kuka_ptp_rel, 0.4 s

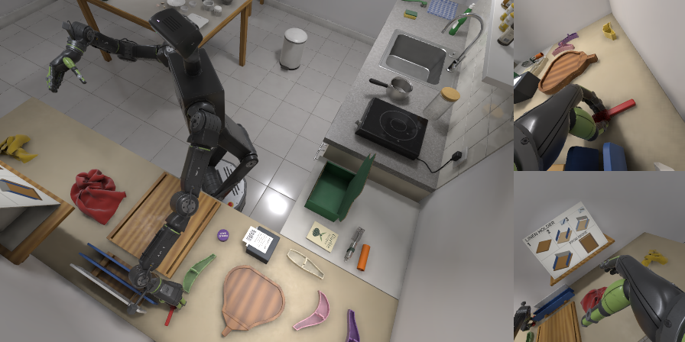R joints 63 43 -26 112 -102 74 -99, 494 -104 454, 0 88 -48, 99 -5 -9, 96, tips 15 -12 123, 21 106 124, 4 106 125, -13 107 122, -28 104 102. L joints 44 48 -15 25 5 -83 118, 361 743 15, 9 19 -98, 82 -58 -4, 18, tips 16 -32 123, 23 -64 125, 7 -65 124, -10 -40 61, -20 -40 55. Torso joints 461. Base. Camera 177 897 1240, -26 -44 -86, -92 37 9

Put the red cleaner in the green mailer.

R: PTP_REL {A1 -0.12, A2 0.20, A3 0.18, A4 0.23, A5 0.14, A6 -0.01, A7 0.05}
L: PTP_REL {A1 -2.95, A2 1.81, A3 1.42, A4 6.62, A5 1.33, A6 -4.28, A7 -0.29}
L: GRIP(3.1)
L: SET_thumb({thumb_x -1.8, thumb_y 8.3, thumb_z 5.8})
L: SET_index({index_x 1.1, index_y -4.4, index_z 2.5})
L: SET_middle({middle_x 0.3, middle_y -4.4, middle_z 2.0})
L: SET_ring({ring_x 0.1, ring_y -0.5, ring_z -1.3})
L: SET_little({little_x -0.8, little_y -0.5, little_z -2.6})
